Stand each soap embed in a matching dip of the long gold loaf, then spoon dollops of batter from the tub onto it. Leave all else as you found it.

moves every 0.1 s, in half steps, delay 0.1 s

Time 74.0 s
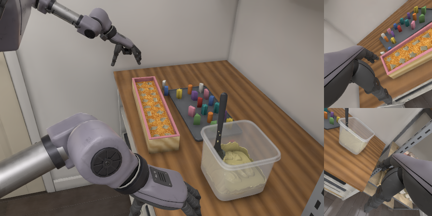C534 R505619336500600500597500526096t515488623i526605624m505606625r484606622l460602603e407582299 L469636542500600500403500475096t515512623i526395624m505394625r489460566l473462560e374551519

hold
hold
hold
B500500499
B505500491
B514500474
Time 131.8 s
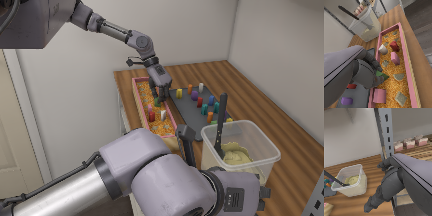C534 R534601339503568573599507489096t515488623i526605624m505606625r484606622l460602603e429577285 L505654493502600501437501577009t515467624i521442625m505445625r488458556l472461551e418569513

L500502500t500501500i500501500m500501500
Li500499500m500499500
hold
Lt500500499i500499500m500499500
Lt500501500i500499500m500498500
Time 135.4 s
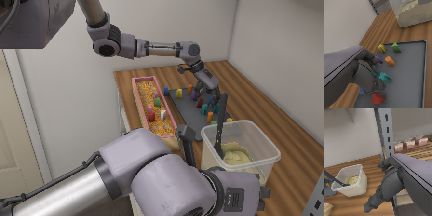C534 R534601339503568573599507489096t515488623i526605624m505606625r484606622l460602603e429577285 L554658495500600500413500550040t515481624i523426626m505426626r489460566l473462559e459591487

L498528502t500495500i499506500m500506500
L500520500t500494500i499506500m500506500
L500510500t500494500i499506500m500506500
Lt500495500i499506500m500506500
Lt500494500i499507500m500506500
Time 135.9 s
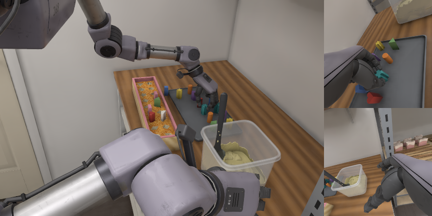C534 R534601339503568573599507489096t515488623i526605624m505606625r484606622l460602603e429577285 L554663495501600501414500551022t515473625i522436626m505436626r489460566l473462559e460592486

Lt500499500i500502500m500506500
Lt501496499i500503499m500502499
Lt501491497i500505498m500502498r500500499l500500499
Lt501487496i500506498m500503497r500500497l500500497
L500496500m500504498
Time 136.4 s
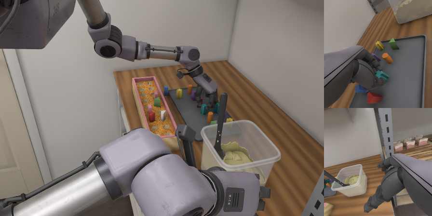C534 R534601339503568573599507489096t515488623i526605624m505606625r484606622l460602603e429577285 L554663495501600501414500551018t515471625i522438626m505438626r489460565l473462559e460592486

L500478500i499507498m500506498r500500497l500500498
L498452500500498500500r500500497l500500498
L482420495500492500500l500500498
L460400490500482502500t501488497r500500497l500500498
L425410478500468502500i499508498l500499498
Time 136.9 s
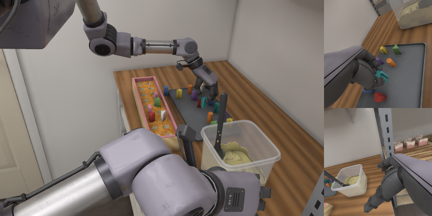C534 R534601339503568573599507489096t515488623i526605624m505606625r484606622l460602603e429577285 L552651495501600501412500547017t515471624i522438626m505439625r489460560l473462555e455591489

L397434469498454500500r500499497l500499498
L376466460498446500500l500499498
L372486460498444500500
L376500460498444500500r500499499l500499499
L382502462500446500500
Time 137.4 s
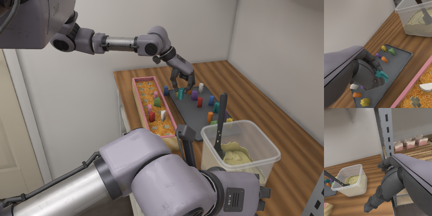C534 R534601339503568573599507489096t515488623i526605624m505606625r484606622l460602603e429577285 L524639486500600500400500507017t514471624i522439626m505439625r488459557l473461552e423588490

L409510471500460500500
L439516481500474500500
L470514493500486502500
hold
hold
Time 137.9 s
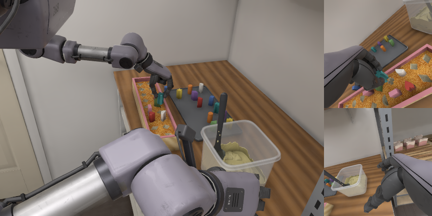C534 R534601339503568573599507489096t515488623i526605624m505606625r484606622l460602603e429577285 L507641481500600500402500480017t514471624i522439626m505439625r488458556l472460552e402586473

hold
L500514500498500496500
L500528500497498490500
L498538500
L500538500
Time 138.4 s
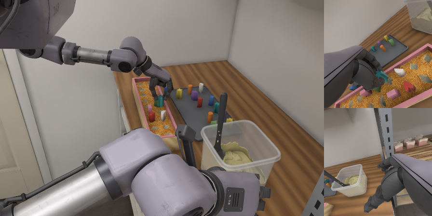C534 R534601339503568573599507489096t515488623i526605624m505606625r484606622l460602603e429577285 L507645481504600499402503479017t514471624i522439626m505439625r488458556l472460552e402586472

L502532500
L500526500
L498520500
L500518500
L502514500
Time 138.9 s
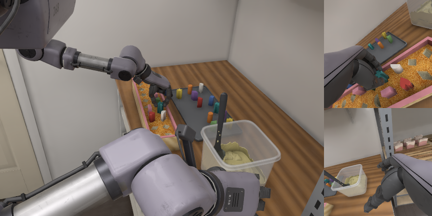C534 R534601339503568573599507489096t515488623i526605624m505606625r484606622l460602603e429577285 L507652481504600498402504479017t514471624i522439626m505439625r488458556l472460552e402587469

L500512500
L500508500
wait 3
Lt501494499i500504499m500503499
Lt500501500i500501500m500501500
L500502500i500499500m500499500
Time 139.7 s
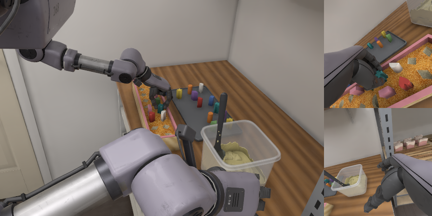C534 R534601339503568573599507489096t515488623i526605624m505606625r484606622l460602603e429577285 L508654481504600499402504479018t514472624i522438626m505439625r488458556l472460552e403588468

hold
Lt500500499i500499500m500499500
Lt500501500i500499500m500498500
Lt500505500i501495500m500494500
Lt500508500i501490499m500491500r500501505l500501504
Lt501509500i501489499m500490500r500502506l501502505
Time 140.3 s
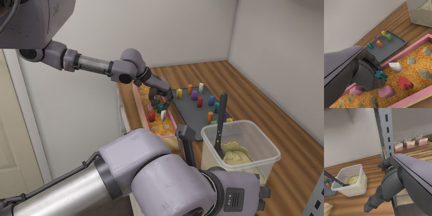C534 R534601339503568573599507489096t515488623i526605624m505606625r484606622l460602603e429577285 L508654481504600499402504479027t514476624i522434626m505433626r488458556l472460552e403588468

Lt501505500r500502506l500502505
Lt500501500r500501505l500501504
Lt500499500m500497500
Li500501500
Li500501500l500500501
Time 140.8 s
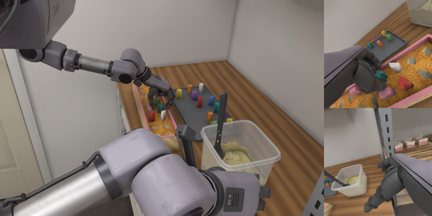C534 R534601339503568573599507489096t515488623i526605624m505606625r484606622l460602603e429577285 L508654481504600499402504479042t515482624i523425625m505425625r489460565l473463559e403588468

Lr500500501
Lm500501500
L500498500
L500496500
L504482502
L514464505
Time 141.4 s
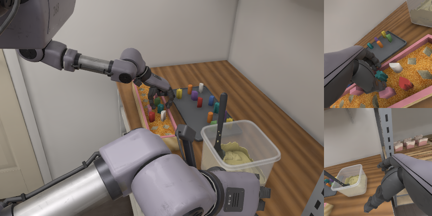C534 R534601339503568573599507489096t515488623i526605624m505606625r484606622l460602603e429577285 L508654481504600499402504479041t515481624i523425625m505426625r489460566l473463559e403588469

L541458512
L577468522500498502500
L609482531502496502500
L624492536502496502500
L628498536502496502500
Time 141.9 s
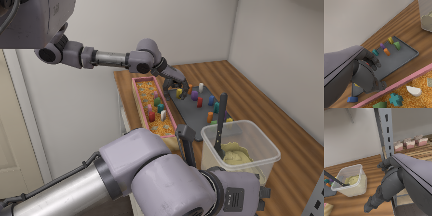C534 R534601339503568573599507489096t515488623i526605624m505606625r484606622l460602603e429577285 L525647486503600499403503478041t515481624i523426625m505426625r489460566l473463559e415592474

L630498537
L628500536502498502500
L626500536502496504500
L614514534
L593540527
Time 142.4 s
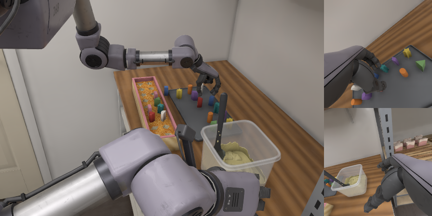C534 R534601339503568573599507489096t515488623i526605624m505606625r484606622l460602603e429578285 L558647496500600500403500475041t515481624i523426625m505426625r489460566l473463559e450597475

L559558517502498500500
L528556505
L506540500
hold
L500506500
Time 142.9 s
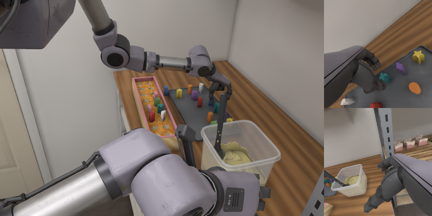C534 R534601339503568573599507489096t515488623i526605624m505606625r484606622l460602603e429577285 L568658499500600500403500474041t515481624i523426625m505426625r489460566l473463559e468594472

hold
hold
L498514500498500500500t500497500i500503500m500503500
L498526500t500495500i500504500m500505500
L498528500i500504500
L500518500500498500500t500496500i500504500m500505500
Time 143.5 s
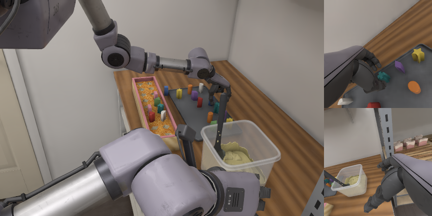C534 R534601339503568573599507489096t515488623i526605624m505606625r484606622l460602603e429577285 L568661499500600500403500474036t515479624i523428625m505429625r489460566l473463559e469594471

L500508500t500496500i500504500m500505500
Lt500496500i500504500m500505500
Lt500496500i500504500m500505500
Lt500496500i500504500m500505500
Lt500496500i500504500m500505500
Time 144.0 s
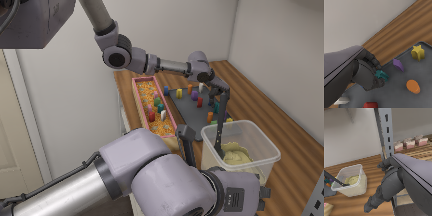C534 R534601339503568573599507489096t515488623i526605624m505606625r484606622l460602603e429577285 L568663499500600500404500473023t515473624i522434625m505436625r489460566l473463559e470594471

Lt500501500i500505500m500499500
L500502500t500498499i500501499m500501499
L500498500t501492498i500502499m500503498r500500499l500500499
L500480500t501489498m500505499r500500497l500500497
L498454500t501491498i500503499m500504499
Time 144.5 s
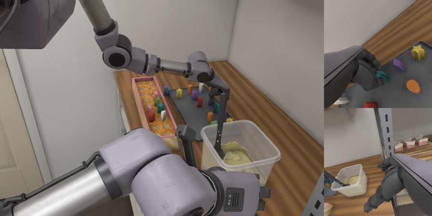C534 R534601339503568573599507489096t515488623i526605624m505606625r484606622l460602603e429577285 L568663499500600499404500473019t515472624i522437625m505438625r489460566l473463559e470594471

L486422505500494500500i500505499r500500497l500500497
L467400512500484500500i499507498r500500497
L435410523500466500500t500493498m500503499r500500497l500500498
L406430531500450502500t501491498i499507498r500500497l500500498
L382462538500438502500t501490497i499507498r500499497l500499498
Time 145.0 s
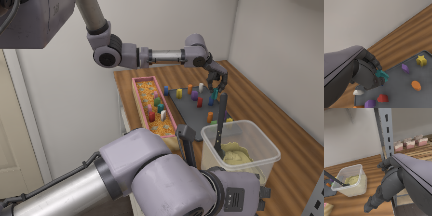C534 R534601339503568573599507489096t515488623i526605624m505606625r484606622l460602603e429577285 L562644501501600500407500462017t515470624i522436625m505440625r489460561l473463555e459596475

L376484542500434500500m500503499r500499497l500499498
L378500542500436500500i499508498l500499498
L378502542500434502500r500499498
L376502544502434502500
L376502544502434502500r500498499l500499499
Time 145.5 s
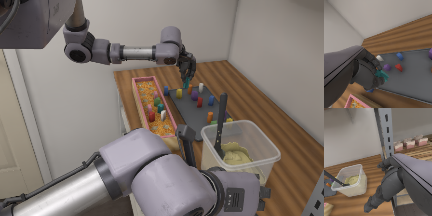C534 R534601339503568573599507489096t515488623i526605624m505606625r484606622l460602603e429577285 L531639511501600499442500419016t515469624i522436625m505441625r488459557l473461552e435594482

L374502544500434502500
L378500544500436502500
L378500542500436502500
L388504538502440502500
L414510530502452502500
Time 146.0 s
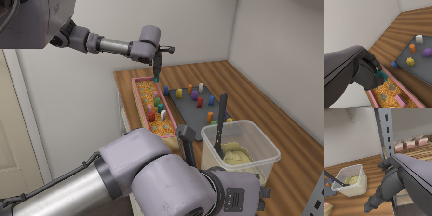C534 R534601339503568573599507489096t515488623i526605624m505606625r484606622l460602603e429577285 L500639521501600500494500400016t515469624i522436625m505441625r488457556l472461551e416584494

L441516521500468502500
L469514510500484502500
L488506505t501493499i500506499m500502500l500499500
hold
Lm500502499
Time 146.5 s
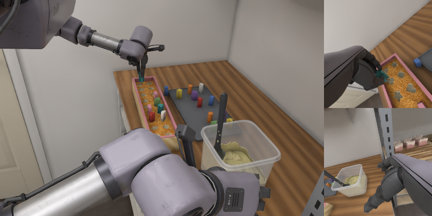C534 R534601339503568573599507489096t515488623i526605624m505606625r484606622l460602603e429577285 L487641526500600500519500402016t515470624i522436626m505441625r488457556l472460551e411577500

L500502500500498500500t502493498
L502512498504492500500
L502524498508486500500
L502534496
L500538498
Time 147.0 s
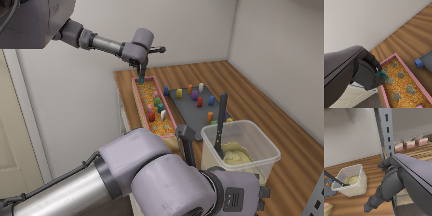C534 R534601339503568573599507489096t515488623i526605624m505606625r484606622l460602603e429578285 L487644526500600503524503403017t515470624i522436626m505441625r488457556l472460551e412581496

L498534500
L500528500
L500520500
L500516500
L500514502
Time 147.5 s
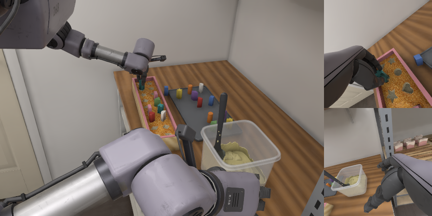C534 R534601339503568573599507489096t515488623i526605624m505606625r484606622l460602603e429577285 L487652526499600504526504403017t516470624i522436626m505441625r488457556l472460551e414586489

L500512500
L500508500
hold
hold
hold
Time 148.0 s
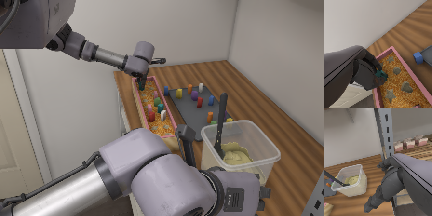C534 R534601339503568573599507489096t515488623i526605624m505606625r484606622l460602603e429577285 L487654526499600504526504403016t516470624i522436626m505441625r488457556l472460551e415587488

Lt500495499i500505498m500501500
Lt500498500i500502500m500501500
L500502500t500501500i500499500m500499500
hold
Lt501501500i500499500m500499500
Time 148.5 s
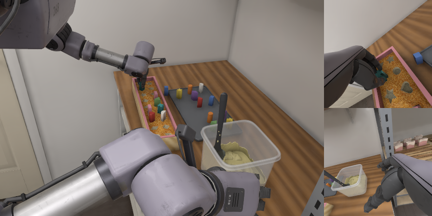C534 R534601339503568573599507489096t515488623i526605624m505606625r484606622l460602603e429577285 L487654526499600504526504403018t515471624i522436626m505441625r488457556l472460551e415587488

Li500499500m500498500
Lt500503500i500497500m500496500
Lt500506500i501493500m500489500r500501503l500501502
Lt499507500m500489500r500501505l500501504
Lt500504500r500501505l500501504
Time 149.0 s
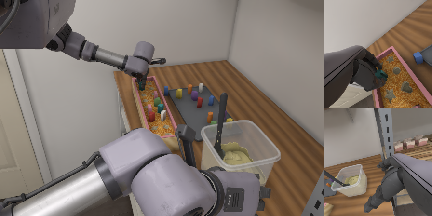C534 R534601339503568573599507489096t515488623i526605624m505606625r484606622l460602603e429577285 L487654526499600504526504403027t516475624i522431626m505435625r488457557l472460551e415587488

Li500499499r500501505l500501505
Lr500501505
Lr500501504l500501503
Ll500501502
hold
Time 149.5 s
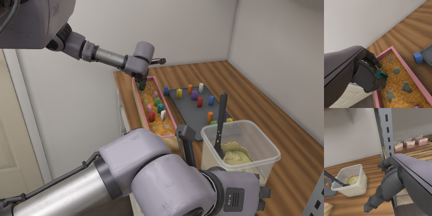C534 R534601339503568573599507489096t515488623i526605624m505606625r484606622l460602603e429577285 L487654526499600504526504403036t515479624i523428625m505427625r489459565l473462558e415587488

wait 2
L500496500
L502490500
L508476502
L522464505500502500500
L554462511498506500500
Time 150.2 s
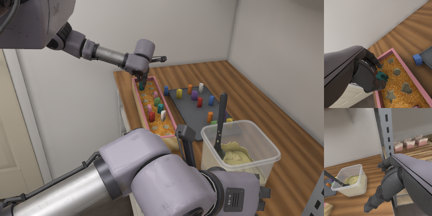C534 R534601339503568573599507489096t515488623i526605624m505606625r484606622l460602603e429577285 L488651526500600504526504403036t515479624i523428625m505427625r489460566l473462559e415586489

L583472516498508500500
L609486521498510500500
L617496524498512500500
L621500524498514500500
L623500524498514500500
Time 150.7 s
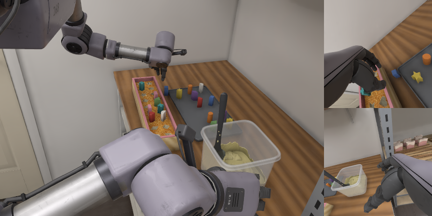C534 R534601339503568573599507489096t515488623i526605624m505606625r484606622l460602603e429578285 L512646531500600502517502401036t515479624i523428625m505427625r489460566l473462559e433590490

L621502524498514500500
L617508522498514500500
L597530519500512498500
L569554513500508498500
L536560506
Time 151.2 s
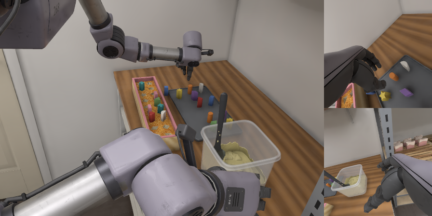C534 R534601339503568573599507489096t515488623i526605624m505606625r484606622l460602603e429578285 L540650536500600500506500400036t515479624i523428625m505427625r489460566l473462559e462592485

L514546501
L500526500
hold
hold
hold
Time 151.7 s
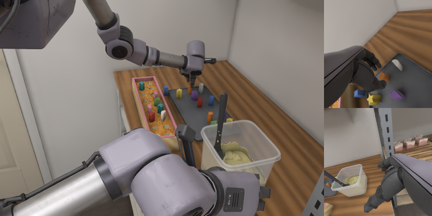C534 R534601339503568573599507489096t515488623i526605624m505606625r484606622l460602603e429577285 L544658537500600500505500400036t515479624i523428625m505427625r489460566l473462559e470591481

L498512502t500498500i500501500m500501500
L498524502500502500500t500495500i500504500m500504500
L500526500
L500520500t500496500i500504500m500504500
L500510500t500496500i500504500m500504500
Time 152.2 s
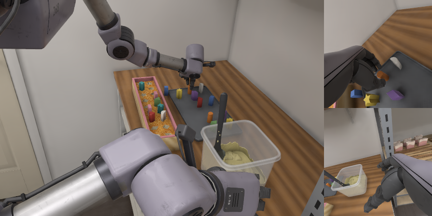C534 R534601339503568573599507489096t515488623i526605624m505606625r484606622l460602603e429577285 L543662537500600500504500400028t516474624i522431625m505431625r489460566l473462559e471591481

Lt499496500i500504500m500504500
Lt499496500i500504500m500504500
Lt500496500i500504500m500504500
Lt500496500i500504500m500504500
Lt500498500i500502500m500504500
